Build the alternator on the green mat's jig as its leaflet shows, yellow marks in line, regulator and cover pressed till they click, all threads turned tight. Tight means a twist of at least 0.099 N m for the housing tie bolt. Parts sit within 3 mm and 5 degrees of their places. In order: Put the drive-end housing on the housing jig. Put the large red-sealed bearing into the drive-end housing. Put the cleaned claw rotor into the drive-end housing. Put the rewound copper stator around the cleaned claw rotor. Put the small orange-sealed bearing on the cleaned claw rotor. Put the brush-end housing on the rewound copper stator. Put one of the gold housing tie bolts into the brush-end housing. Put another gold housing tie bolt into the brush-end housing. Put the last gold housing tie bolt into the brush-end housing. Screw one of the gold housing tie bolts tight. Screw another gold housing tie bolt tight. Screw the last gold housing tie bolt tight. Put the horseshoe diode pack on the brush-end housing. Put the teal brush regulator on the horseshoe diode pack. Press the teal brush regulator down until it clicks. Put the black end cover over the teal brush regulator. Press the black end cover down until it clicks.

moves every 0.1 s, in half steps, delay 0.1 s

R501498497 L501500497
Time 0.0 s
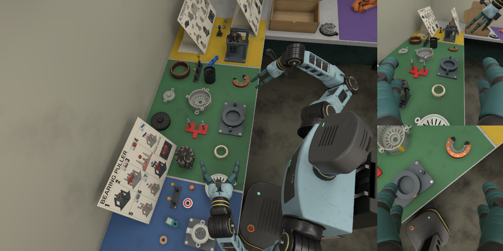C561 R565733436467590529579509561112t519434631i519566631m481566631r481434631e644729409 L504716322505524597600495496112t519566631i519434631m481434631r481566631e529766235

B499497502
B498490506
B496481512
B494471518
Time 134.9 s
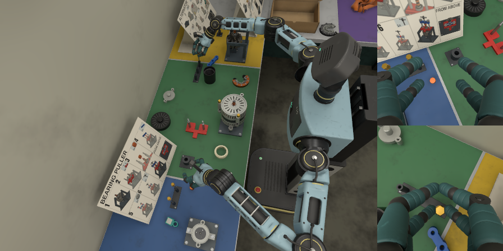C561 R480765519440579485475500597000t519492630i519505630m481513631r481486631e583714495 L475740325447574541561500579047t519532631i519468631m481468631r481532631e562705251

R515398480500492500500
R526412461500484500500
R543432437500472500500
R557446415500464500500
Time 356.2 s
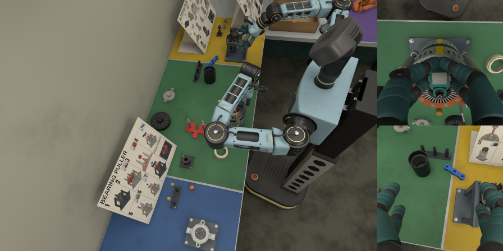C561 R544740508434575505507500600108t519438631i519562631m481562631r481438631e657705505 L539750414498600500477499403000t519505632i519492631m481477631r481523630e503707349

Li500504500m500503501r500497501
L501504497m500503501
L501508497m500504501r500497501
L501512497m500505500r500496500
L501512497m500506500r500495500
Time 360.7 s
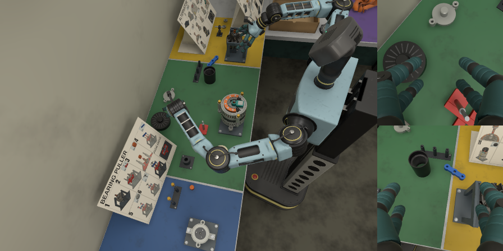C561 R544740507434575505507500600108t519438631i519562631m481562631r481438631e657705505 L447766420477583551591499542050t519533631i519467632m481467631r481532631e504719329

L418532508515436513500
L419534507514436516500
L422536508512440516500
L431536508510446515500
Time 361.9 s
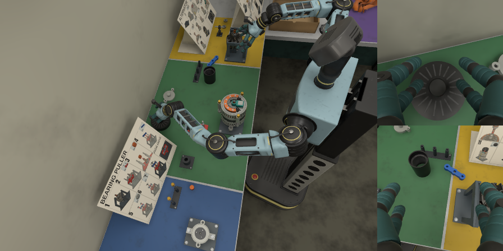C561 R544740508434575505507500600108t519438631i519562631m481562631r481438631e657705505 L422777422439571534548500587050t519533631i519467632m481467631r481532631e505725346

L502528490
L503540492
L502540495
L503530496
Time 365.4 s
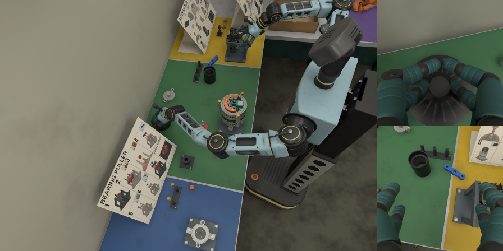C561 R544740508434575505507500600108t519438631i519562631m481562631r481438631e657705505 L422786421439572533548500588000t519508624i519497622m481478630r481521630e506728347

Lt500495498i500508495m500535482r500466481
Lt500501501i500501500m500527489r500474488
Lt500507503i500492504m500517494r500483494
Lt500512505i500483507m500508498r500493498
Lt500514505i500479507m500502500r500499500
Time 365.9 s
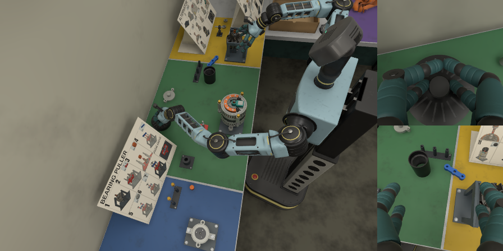C561 R544740508434575505507500600108t519438631i519562631m481562631r481438631e657705505 L422786421439572533548500588002t519513627i519494624m481477630r481521630e506728347

Lt500498499i500502499m500520493r500480493
Lt500480490i500527484m500537480r500463480
Lt499472485i500538474m500545471r500455470
Lt500482489i500526481r500456470
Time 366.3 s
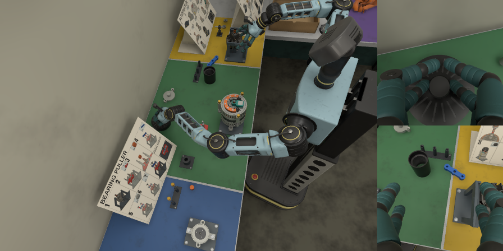C561 R544740508434575505507500600108t519438631i519562631m481562631r481438631e657705505 L422786421439572533548500588000t519508625i519497622m481478630r481521630e506728347

Lt500489495i500515490m500542475r500459474
Lt500495498i500507496m500535482r500466481
Lt500501501i500499501m500527489r500474488
Lt500507503i500491504m500517494r500483493
Lt500512505i500483507m500508498r500493498
Lt500509503i500487505m500510497r500491497
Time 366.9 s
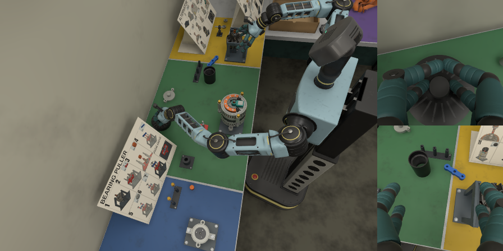C561 R544740508434575505507500600108t519438631i519562631m481562631r481438631e657705505 L422786421439572533548500588000t519511626i519496623m481477630r481521630e506728347

Lt500491496i500511494m500529487r500471487
Lt500476486i500532478m500543473r500457472
Lt500477487i500532478m500544471r500456470
Lt500487493i500519487
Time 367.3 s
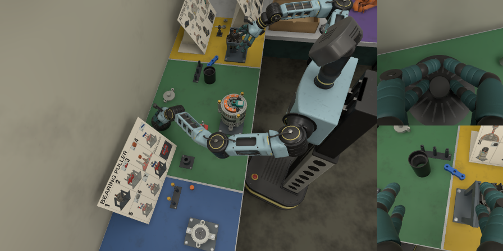C561 R544740508434575505507500600108t519438631i519562631m481562631r481438631e657705505 L422786421439572533548500588000t519508624i519497622m481478630r481521630e506728347

Lt500493497i500511494m500538479r500462478
Lt500499500i500503499m500531486r500470485
Lt500504502i500495503m500522492r500478491
Lt500510504i500487506m500513496r500488496
Lt500515505i500479507m500502499r500498499
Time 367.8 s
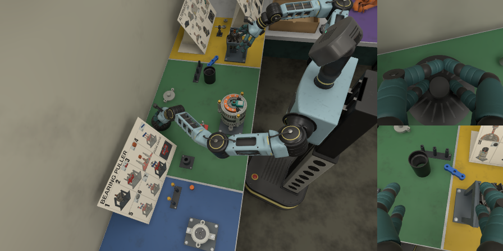C561 R544740508434575505507500600108t519438631i519562631m481562631r481438631e657705505 L422786421439572533548500588000t519511626i519496623m481477630r481521630e506728347

Lt500501500i500498501m500520493r500481493
Lt500482491i500522486m500537480r500464480
Lt500473485i500535475m500545471r500456470
Lt500481489i500526481
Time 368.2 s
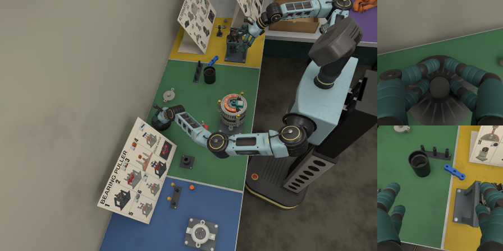C561 R544740508434575505507500600108t519438631i519562631m481562631r481438631e657705505 L422786421439572533548500588000t519508624i519497622m481478630r481521630e506728347

Lt500490495i500515491m500541475r500459474
Lt500496498i500507497m500534482r500466482
Lt500502502i500499502m500526489r500474489
Lt500507503i500491504m500517494r500483494
L504476498500502500500t500512505i500483507m500507498r500493498
L510442498500504500500t500507503i500490504m500512496r500487496
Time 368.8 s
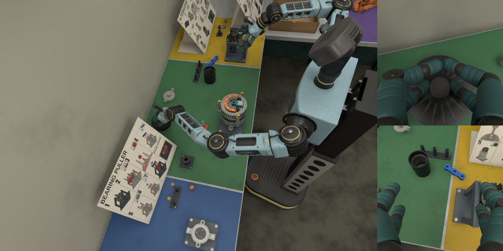C561 R544740508434575505507500600108t519438631i519562631m481562631r481438631e657705505 L422786421439572533548500588003t519513627i519494624m481478630r481521630e506728347

L525414497500510500500t499490495i500513493m500531486r500469485
L547404496502518499500t499475486i500533477m500545471r500456470
L568406494502528499500i500530479
L586410495500536500500t500487493i500518487r500457471
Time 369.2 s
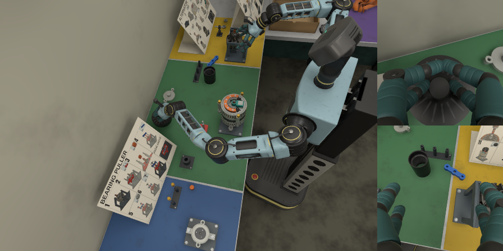C561 R544740508434575505507500600108t519438631i519562631m481562631r481438631e657705505 L427772421441572537554500584000t518508624i519499621m481478630r481520630e504724340

L595412495500542500500t501493497i500510494m500537479r500464479
L599416495499544498500t501499500i500502499m500530486r500471486
L602418496501546497500t500505502i500494503m500521492r500480492
L607422496501546497500t500511504i500486506m500511497r500489497
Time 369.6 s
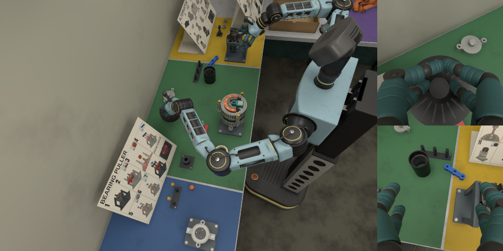C561 R544740507434575505507500600108t519438631i519562631m481562631r481438631e657705505 L443757420451572550572501569000t519509625i519498621m481478630r481520630e505719326

L611428496499548498500t500515506i500478508m500501500r500499500
L615436494499550498500t500499500i500501500m500521492r500479492
L615440496499552498500t500480490i500525485m500539479r500462478
L617442495499552498500t500473484i500536475m500545470r500456470
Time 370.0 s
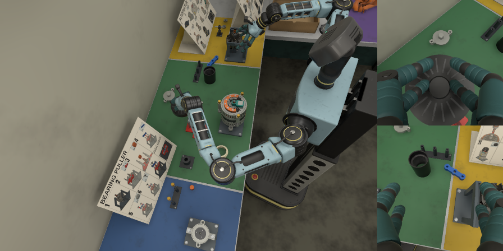C561 R544740507434575505507500600108t519438631i519562631m481562631r481438631e657705505 L462745420467572561588501547014t519517628i519487627m481477630r481521630e507714316

L618442497501554497500t500482490i500525482m500544471
L620444496501554497500t500490495i500514491m500541475r500460475
L620448496501554497500t500496499i500506497m500533483r500467483e507480481
L623452497500554500500t500502501i500498501m500525489r500475489e504484489
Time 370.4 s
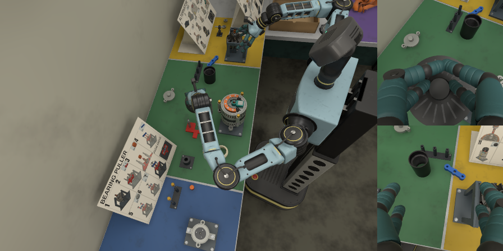C561 R544740507434575505507500600108t519438631i519562631m481562631r481438631e657705505 L483736420487572568598500518000t519508624i519498621m481478630r481520630e509712310

L624462496499554498500t500508504i500490505m500516495r500484495e501490497
L627468497499556498500t500513505i500482507m500506498r500494498e498496501
L629478497499558498500t500507503i500489505m500511497r500489496
L630484498499558498500t500489495i500513493m500530486r500470485
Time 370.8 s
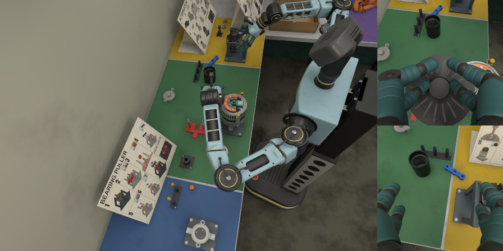C561 R544740507434575505507500600108t519438631i519562631m481562631r481438631e657705505 L504729419509572569599501487016t519518629i519487626m481477630r481521631e510709308

L621498498501554497500t500474486i500533477m500544472r500456471
L605514497501546497500i500531479m500544471r500457471
L578538496501534497500t500488492i500518487
L547562497500522500500t500493496i500510494m500537479r500464479
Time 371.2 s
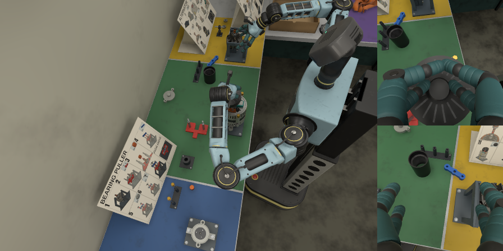C561 R544740508434575505507500600108t519438631i519562631m481562631r481438631e657705505 L524730419529572563591500458000t519508624i519499621m481479630r481520630e508710310

L525560497500512500500t500499500i500502499m500529486r500472486
L510538498t500505502i500494503m500521492r500480492
L505514497t500511505i500486507m500511497r500489497
Lt500515505i500478508m500501500r500499500
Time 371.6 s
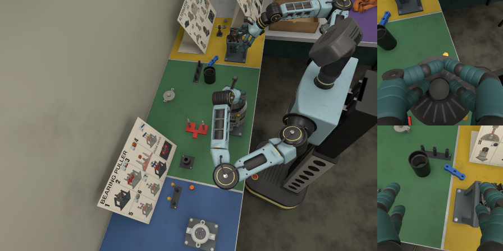C561 R544740507434575505507500600108t519438631i519562631m481562631r481438631e657705505 L528739419533572561588500452000t519511626i519496622m481478630r481520630e509714310

Lt500499500i500501500m500521492r500479492
Lt500480490i500525484m500538479r500462478
Lt500473485i500536475m500545471r500456470
Lt500482490i500525483
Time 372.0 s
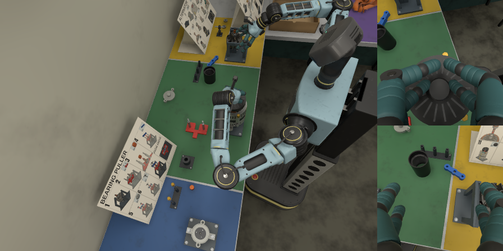C561 R544740508434575505507500600108t519438631i519562631m481562631r481438631e657705505 L529739419533572561588500452000t519508624i519498621m481479630r481520630e509714310

L502500499t500491496i500512493m500539477r500462477
L501504502t500497499i500504498m500531484r500469483
L501508502t500503501i500497502m500523490r500477490
L501510502t500509503i500488505m500514495r500486495
L500510500t500514505i500480508m500504499r500496499
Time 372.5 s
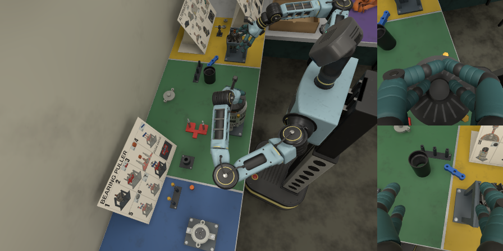C561 R544740508434575505507500600108t519438631i519562631m481562631r481438631e657705505 L529740420533572561588500452000t519510625i519497621m481479630r481520630e509715311

L502512499t500504502i500494503m500515495r500485495
L501512497t500486494i500518490m500533484r500467483
L501512497t499474485i500535476m500544471r500456470
L501512497t499479488i500528480
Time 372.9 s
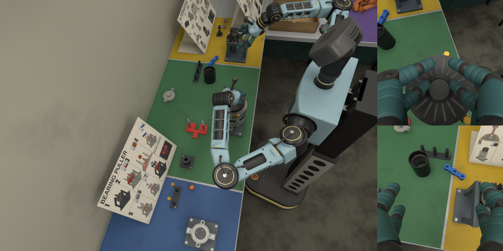C561 R544740508434575505507500600108t519438631i519562631m481562631r481438631e657705505 L529742420533572561588500452008t519514627i519490625m481478630r481520630e509716311

L501512497t500488494i500516489m500541474r500460473
L501512497t500489496i500513493m500520488r500480488
L501512497t500514507i500480510m500487507r500515507
L501516497i500483509m500490506r500512506
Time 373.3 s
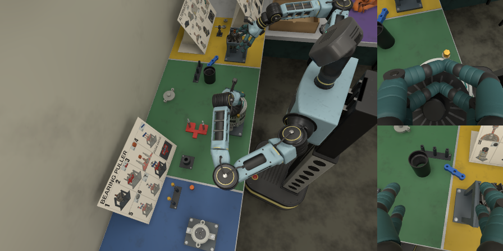C561 R544740508434575505507500600108t519438631i519562631m481562631r481438631e657705505 L528744420533572561588500452000t518508625i519498621m481494624r481504624e509716311

L504520498499500498500t500512505i500482508m500487506r500517507
L504526498t500504502m500486506r500519508
L500500500500500500500t500500501i500496501m500484506r500522508
L502500499499500498500t500498500i500500501m500482507r500525509
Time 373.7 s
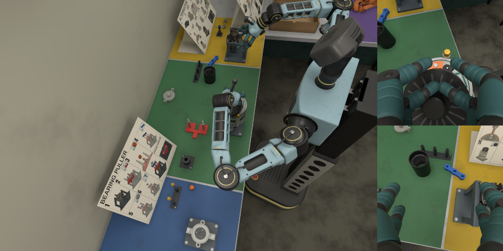C561 R544740507434575505507500600108t519438631i519562631m481562631r481438631e656705505 L528743420533572561588501452024t518521631i519481630m481492626r481505625e509716310

Lm500482507r500526509
Lr500526508
Lt500499500i500501500m500495501r500526507
Li500501500m500504499r500526506
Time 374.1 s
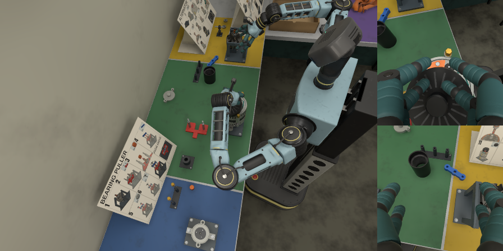C561 R543740507434575505507500600108t519438631i519562631m481562631r481438631e656705505 L527743419533572561588501452023t518520631i519481631m481475634r481511629e509716310

Lt500499500m500507498r500526506
Li500501500m500507498r500527506
Lm500505498r500528505
L509506500t500499500i500501500
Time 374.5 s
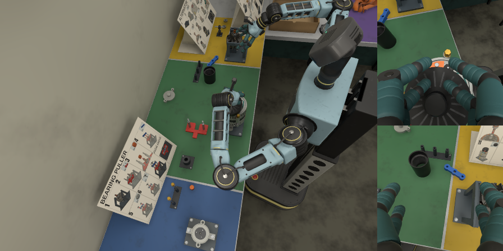C561 R544740507434575505507500600108t519438631i519562631m481562631r481438631e657705505 L528742419533572561588501452021t518519631i519481631m481479632r481513630e509716310

L509500500r500528505
L508492498m500501500
L505484497t500501500i500499500m500499500r500527503
L498484492502500495500t500513500i500487500m500488500r500532497
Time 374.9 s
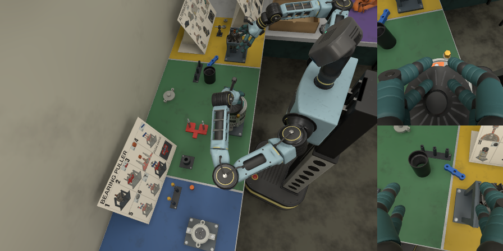C561 R544740508434575505507500600108t519438631i519562631m481562631r481438631e657705505 L528741420533572561588500452020t518518631i519482631m481482631r481524634e509716311

L488486484506500488500t500516500i500484500m500484500r500513496
L478496477506500484500r500495497
L475500474508500483500r500486499
L475502474508500483500
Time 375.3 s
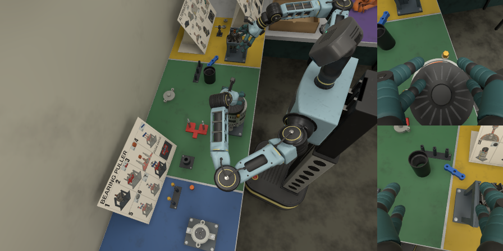C561 R544740508434575505507500600108t519438631i519562631m481562631r481438631e657705505 L527739418537569562588497452047t518532631i519469631m481469631r481547632e510716308

L477502475508500483500r500493500
L483502479506500488500
L490502487504498494500
L497500495
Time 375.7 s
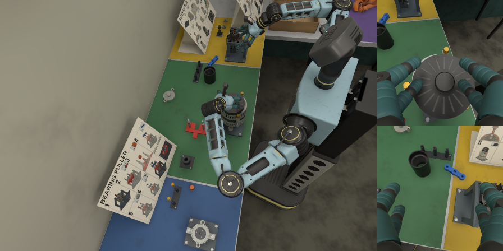C561 R544740507434575505507500600108t519438631i519562631m481562631r481438631e657705505 L523740414543563565587490452051t518534631i519466631m481466631r481535632e513717304

hold
hold
hold
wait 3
L509500500498502505500t500499500i500501500m500501500r500499500
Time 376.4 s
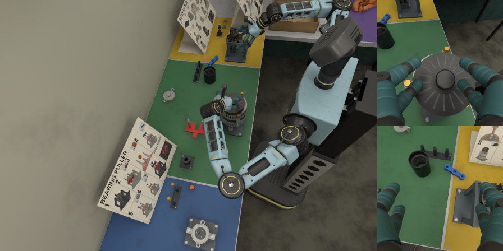C561 R544740507434575505507500600108t519438631i519562631m481562631r481438631e657705505 L522740413543562566587490452051t518534631i519466631m481466631r481534632e513717303

L517500503496502511500
L522500505495500513500
L522500505494500516500
L517504503
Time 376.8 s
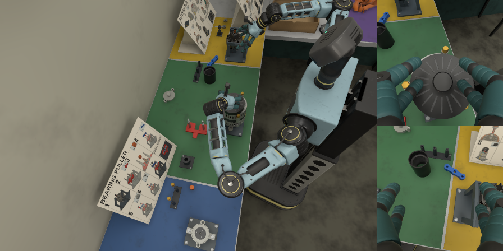C561 R544740507434575505507500600108t519438631i519562631m481562631r481438631e657705505 L524740414540566564587494452050t518533631i519467631m481467631r481534632e513716304

L512508501
L507512501
L504514500
hold
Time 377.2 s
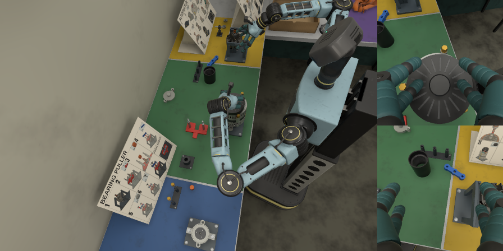C561 R544740508434575505507500600108t519438631i519562631m481562631r481438631e657705505 L526742415538568563588496452050t518533631i519467631m481467631r481534632e512716305

L501506497
hold
Lt500494500i500506500m500506500r500494500
Lt500488500i500512500m500512500r500488500
Lt500488500i500512500m500512500r500488500
